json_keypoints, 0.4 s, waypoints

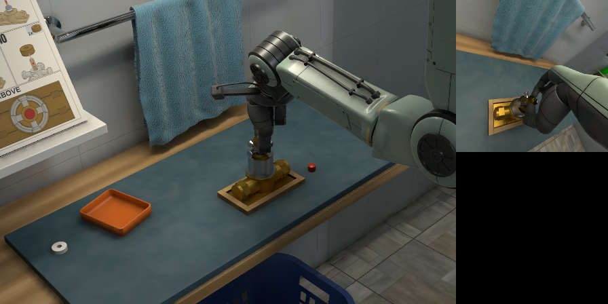R 442 -202 122, -1 0 -100, 53 -85 0, 9, tips 23 36 128, 24 75 130, 8 53 76, -14 50 68. Camera -98 792 814, 45 -72 -53, -87 -50 -6
{"arm": {"points": [442.8, -202.6, 241.5, 434.3, -190.1, 121.6, 449.8, -214.6, 121.5], "thumb": [22.6, 36.1, 127.8], "index": [24.2, 74.9, 130.1], "middle": [8.4, 53.4, 76.2], "ring": [-13.5, 50.5, 68.0]}}

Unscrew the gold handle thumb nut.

{"arm": {"points": [444.2, -203.5, 241.1, 435.9, -197.6, 121.2, 452.2, -209.0, 121.1], "thumb": [23.7, 45.0, 124.8], "index": [26.1, 62.8, 126.0], "middle": [8.4, 54.3, 75.9], "ring": [-13.5, 52.2, 67.4]}}
